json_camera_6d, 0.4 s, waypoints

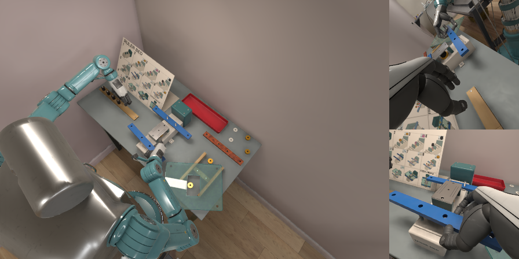R -213 97 1071, -51 1 86, 65 -65 39, 16, tips 20 25 108, 17 66 109, 6 45 62. L -379 -155 1146, -7 44 89, -75 -61 24, 34, tips 15 -22 124, 24 -72 125, 6 -72 125. Base. Camera 1120, 7 -44 -90
{"right": {"position": [-0.213, 0.097, 1.071], "rotation": [-0.560, -0.762, -0.324, 0.653, -0.647, 0.394], "gripper": 0.016, "thumb": [0.020, 0.025, 0.108], "index": [0.017, 0.066, 0.109], "middle": [0.006, 0.045, 0.062]}, "left": {"position": [-0.379, -0.155, 1.146], "rotation": [-0.656, 0.654, -0.377, -0.751, -0.614, 0.242], "gripper": 0.034, "thumb": [0.015, -0.022, 0.124], "index": [0.024, -0.072, 0.125], "middle": [0.006, -0.072, 0.125]}, "base": [0.000, 0.000, 0.000]}

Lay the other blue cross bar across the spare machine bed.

{"right": {"position": [-0.212, 0.097, 1.072], "rotation": [-0.598, -0.706, -0.379, 0.594, -0.708, 0.382], "gripper": 0.001, "thumb": [0.021, 0.047, 0.096], "index": [0.022, 0.044, 0.095], "middle": [0.006, 0.045, 0.063]}, "left": {"position": [-0.379, -0.155, 1.146], "rotation": [-0.656, 0.654, -0.377, -0.751, -0.614, 0.242], "gripper": 0.035, "thumb": [0.015, -0.022, 0.124], "index": [0.024, -0.072, 0.125], "middle": [0.006, -0.072, 0.125]}, "base": [0.000, 0.000, 0.000]}
